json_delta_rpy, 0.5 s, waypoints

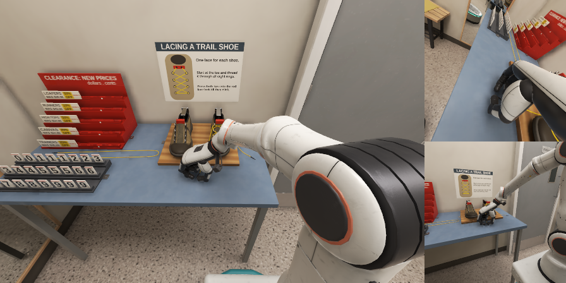R 495 236 -3, -1 0 -100, 29 96 0, 2, tips 24 49 155, 26 83 156, 9 62 98, -14 58 88, -31 57 79. Base. Camera 27 158 587, 78 1 -63, 2 -100 0

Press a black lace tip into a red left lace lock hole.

{"arm": {"position": {"x": 2.7, "y": -5.7, "z": 11.7}, "rotation": {"roll": -0.3, "pitch": 0.6, "yaw": -5.9}, "grip": 0.05, "thumb": {"thumb_x": 0.0, "thumb_y": -0.6, "thumb_z": 0.0}, "index": {"index_x": -1.8, "index_y": 5.4, "index_z": 0.8}, "middle": {"middle_x": 0.0, "middle_y": -0.2, "middle_z": 7.3}, "ring": {"ring_x": 0.0, "ring_y": -1.0, "ring_z": 4.5}, "little": {"little_x": 1.6, "little_y": -0.8, "little_z": 5.2}}, "base": {"forward": 0.0, "left": 0.1, "turn_left": 0.0}}
